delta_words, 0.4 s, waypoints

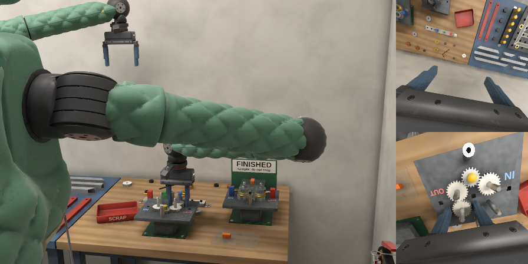R -85 633 1438, 0 100 0, -98 0 20, 51. L -304 179 1760, 0 100 0, -98 0 19, 110. Base. Camera 718, -1 26 97, 100 3 0

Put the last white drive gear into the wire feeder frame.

R left 5 up 56 away 9 tipaway 0 L up 1 near 1 tipaway 0 B500500500
